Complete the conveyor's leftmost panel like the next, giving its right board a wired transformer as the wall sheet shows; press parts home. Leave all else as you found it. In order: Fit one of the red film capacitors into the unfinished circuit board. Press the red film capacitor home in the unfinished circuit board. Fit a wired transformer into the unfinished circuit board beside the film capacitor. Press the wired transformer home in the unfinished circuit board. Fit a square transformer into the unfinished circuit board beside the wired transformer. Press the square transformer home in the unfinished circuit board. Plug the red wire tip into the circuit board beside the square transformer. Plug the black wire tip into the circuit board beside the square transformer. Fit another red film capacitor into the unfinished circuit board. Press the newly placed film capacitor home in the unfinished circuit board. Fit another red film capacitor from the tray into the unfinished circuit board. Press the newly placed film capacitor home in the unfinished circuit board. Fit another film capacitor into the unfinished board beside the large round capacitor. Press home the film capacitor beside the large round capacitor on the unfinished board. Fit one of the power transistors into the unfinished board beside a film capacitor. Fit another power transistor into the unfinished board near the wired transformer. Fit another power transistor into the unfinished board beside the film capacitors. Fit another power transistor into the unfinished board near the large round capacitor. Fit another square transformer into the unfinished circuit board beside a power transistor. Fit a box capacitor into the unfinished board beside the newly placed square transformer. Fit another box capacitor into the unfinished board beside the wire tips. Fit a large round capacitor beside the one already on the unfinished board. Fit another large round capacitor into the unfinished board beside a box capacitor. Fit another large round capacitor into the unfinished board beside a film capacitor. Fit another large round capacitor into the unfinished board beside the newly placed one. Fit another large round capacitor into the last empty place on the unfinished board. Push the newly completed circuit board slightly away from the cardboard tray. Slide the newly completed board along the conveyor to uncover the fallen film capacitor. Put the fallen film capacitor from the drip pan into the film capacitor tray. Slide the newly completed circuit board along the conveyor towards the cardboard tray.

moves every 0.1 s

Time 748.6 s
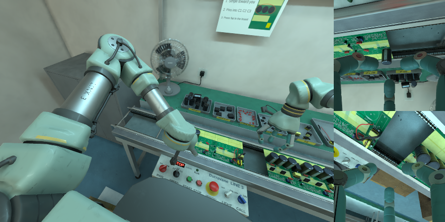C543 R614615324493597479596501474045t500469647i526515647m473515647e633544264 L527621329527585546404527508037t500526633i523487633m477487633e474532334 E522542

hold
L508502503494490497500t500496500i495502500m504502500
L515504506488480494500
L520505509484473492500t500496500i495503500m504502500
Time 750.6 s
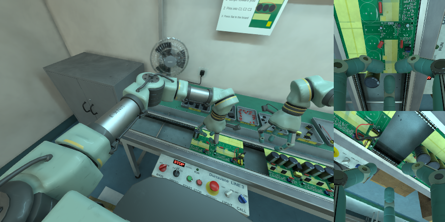C543 R614613324493597479596501474045t500469647i526515647m473515647e633543264 L558632342500600500517500402019t500518633i515491633m485491633e495557332 E522542

L518527507
L511519504
hold
hold
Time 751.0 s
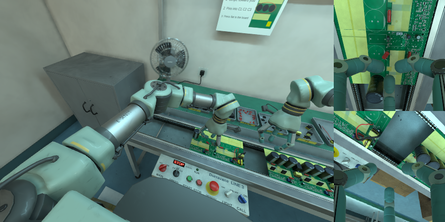C543 R614613324493597479596501474045t500469647i526515647m473515647e633543264 L561638344500600500520500402019t500518633i515491633m485491633e501563329 E522542

hold
L501511501
L501521503500499500500
L501528504500498500500
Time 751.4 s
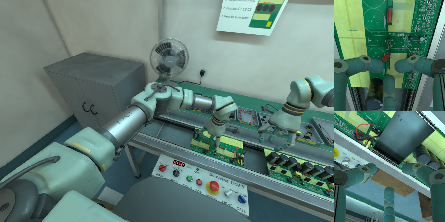C543 R614613324493597479596501474045t500469647i526515647m473515647e633543264 L561642344500600500520500402019t500518633i515491633m485491633e501565329 E522542

L501526504
L501520502
L501515500
L501510500
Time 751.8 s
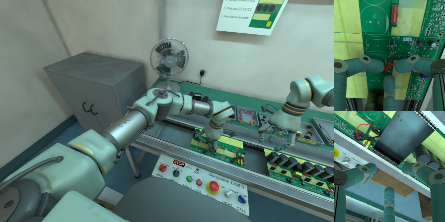C543 R614613324493597479596501474045t500469647i526515647m473515647e633543264 L561649345500600500521500402019t500518633i515491633m485491633e501570328 E522542

L501508500
hold
L502503499
hold
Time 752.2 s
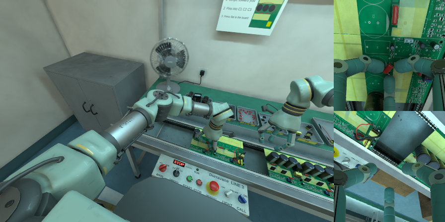C543 R614613324493597479596501474045t500469647i526515647m473515647e633543264 L561650345500600500521500402019t500518633i515491633m485491633e502571327 E522542

hold
L501502500
hold
hold
hold
L501503500
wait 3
L501502500
Lt500495500i496502500m504502500
hold
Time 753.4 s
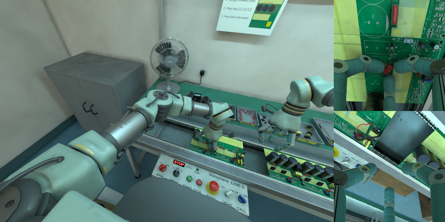C543 R614613324493597479596501474045t500469647i526515647m473515647e633543264 L561650345500600500521500402015t500515632i514492632m486492632e502571327 E522542

Li496502500m504502500
L501503500t500501500i500501500m501500500
L501503500t500499499i497502498m503502498
L501502500t500498498i496503497m504502497
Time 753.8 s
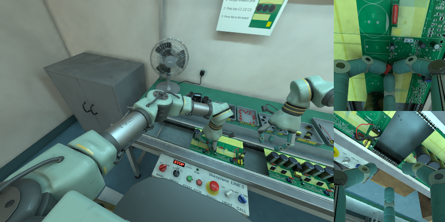C543 R614613324493597479596501474045t500469647i526515647m473515647e633543264 L560650345500600500521500402012t500514632i513493632m488493632e502571328 E522542

Lt500496498
hold
hold
R494503501503510502500 L501498500
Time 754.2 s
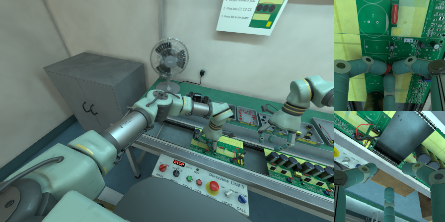C543 R614613324493598479596501473045t500469647i526515647m473515647e633543264 L560650345500600500521500402011t500513632i512493632m488493632e501571328 E522542

R487505503506519504500 L502494500
R482506504507525505500 L502486500
R482506504506526506500 L502481500
R482506505505527507500 L501477500
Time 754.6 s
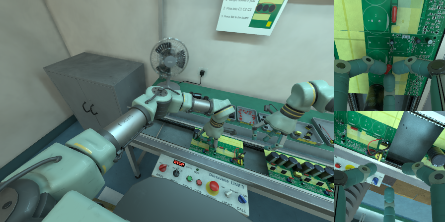C543 R608615326484598489586508449045t500469647i526515647m473515647e636547260 L560646345500600500521500402011t500513632i512493632m488493632e501568328 E522542

R481506505505527508500 L501478500499501499500
R481506505505526508500 L502481501499508495500
R482506504504526509500 L504485501499516490500
R482506505503526510500 L504489501500523486500
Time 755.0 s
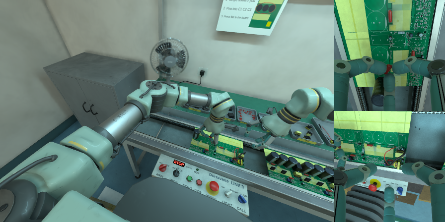C543 R599617329471596504559521422045t500469647i526515647m473515647e640553256 L561637345508600499509498400011t500513632i512493632m488493632e497563331 E522542

R482506505502526511500 L504493501501526483500
R481506505502525512500 L504495501502527482500
R482507504501525513500 L504496501503527482500
R482507504500525514500 L505496501505527482500
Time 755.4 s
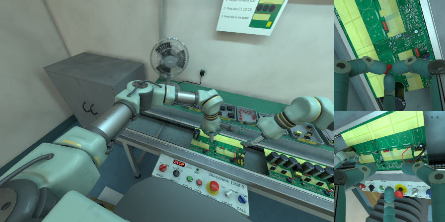C543 R592618331461590517527529408045t500469647i526515647m473515647e642560251 L563635346530595496474504403011t500513632i512493632m488493632e486566334 E522542

R482507505500524514500 L505496501507526482500
R482507505499523515500 L504496501508525482500
R481507505499523515500 L504496501509525481500
R481507505498523516500 L504496501511524481500
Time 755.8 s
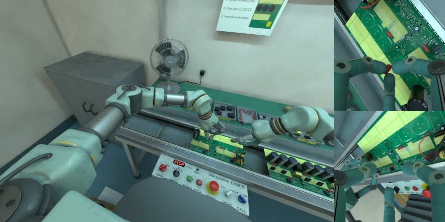C543 R584620334452583529493529405045t500469647i526515647m473515647e643568248 L565632347550586492448523418011t500513632i512493632m488493632e475570336 E522542

R482507505498522516500 L504497500512523481500
R484508505498517514500 L504499499511519484500
R486510505498512511500 L504503499509515487500e465509500
R487512506499509509500 L504504498506510491500e475482505
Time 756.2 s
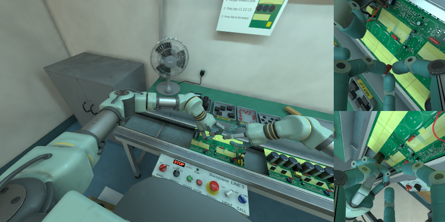C543 R578623336446575538468523408045t500469647i526515647m473515647e643576245 L567632347564576490437545436011t500513632i512493632m488493632e468576336 E522542

R488515507499506506500 L502504499e479475506
R488517508 L501502500501501498500e477487503
R491515507500501501500
R495509504
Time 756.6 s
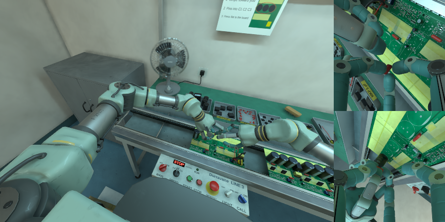C543 R573627339445573540463522410045t500469647i526515647m473515647e641580248 L567632347566574490437548439011t500513632i512493632m488493632e468568337 E522542

hold
hold
L501501497
hold
hold
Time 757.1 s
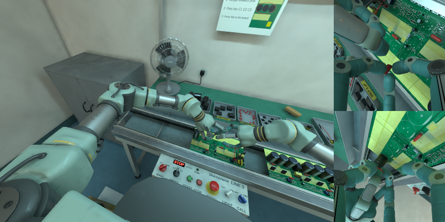C543 R573628339445573540463522410045t500469647i526515647m473515647e640581248 L567632347566574490437548439011t500513632i512493632m488493632e468568337 E522542

hold
R502502499 L500500496
hold
L501500496
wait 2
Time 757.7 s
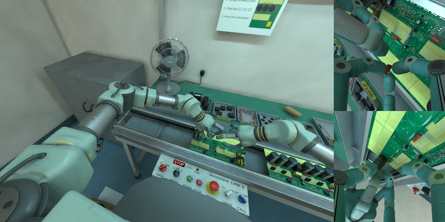C543 R573628339445573540463522410045t500469647i526515647m473515647e640581248 L566632347566574490437548439011t500513632i512493632m488493632e468568337 E522542

R504500498501495502500 L502504494503496502500
R507499496503489504500 L502507491505492504500t500497498i497502499m504502498
R509498495505486506500 L503509487507489505500
R508498495505487506500 L504509488507489505500
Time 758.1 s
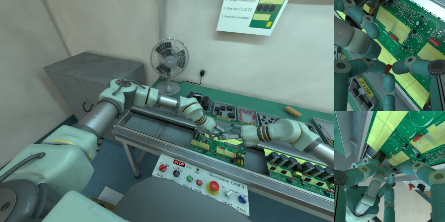C543 R574627338440571537470523407045t500469647i526515647m473515647e641582247 L567634346564577497440548437011t500513632i512493632m488493632e470565337 E522542

R505500496503491505500 L503506491
hold
R501501499 L500502498500499501500
L500502498
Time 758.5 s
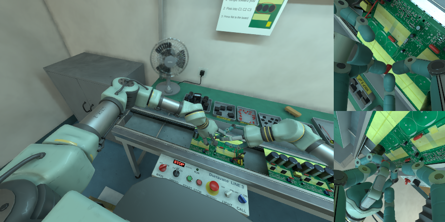C543 R575626337432566533478525406045t500469647i526515647m473515647e640583247 L567635344562579506443550434011t500513632i512493632m488493632e472565337 E522542

hold
hold
hold
hold
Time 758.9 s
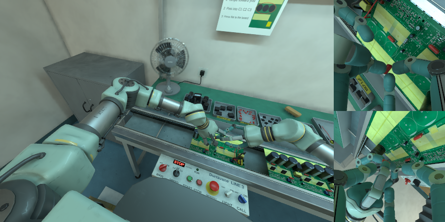C543 R575626337433566533478525406045t500469647i526515647m473515647e640583247 L567635344561579506443550434011t500513632i512493632m488493632e472565337 E522542

R495511503500500504500
R489519506500501508500
R486521506500501508500
R489515505 L501502498500500500500
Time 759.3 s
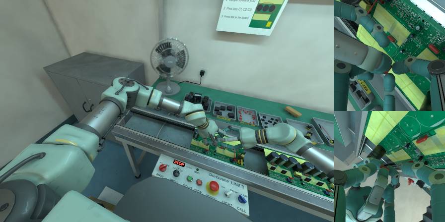C543 R571631339428561534475523406045t500469647i526515647m473515647e637588248 L567635344561579506443550434011t500513632i512493632m488493632e472564337 E522542

R491510504
R494508503
R496506502
hold
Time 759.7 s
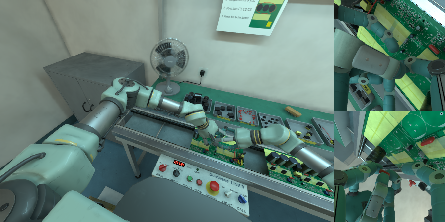C543 R568634341428560534475523406045t500469647i526515647m473515647e635590250 L567635344562579507443550434011t500513632i512493632m488493632e472565337 E522542

hold
hold
Rt500505500i495497500m504498500 L501501498
Rt500506500m505497500
R502502499i495497500
